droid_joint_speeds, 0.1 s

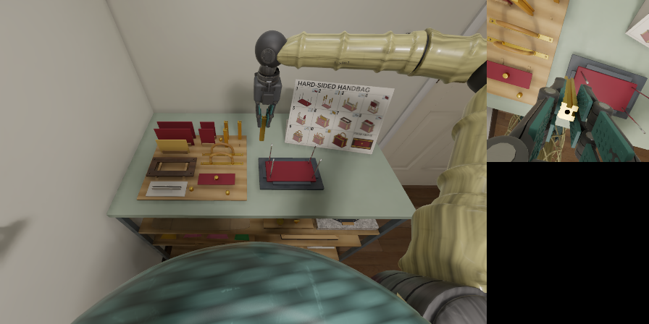R joints 109 50 75 115 101 84 -107, 666 -181 279, 1 1 -100, -17 -99 -1, 17. Torso joints 708. Base. Head -10 51. Camera 125 -14 730, 62 -11 -78, -17 -99 0

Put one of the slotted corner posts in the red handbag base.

[0.17, 0.28, 0.01, 0.36, 0.09, 0.10, 0.08, 1.00, -0.001, 0.000, 0.000, 0.00, 0.00, 0.00]
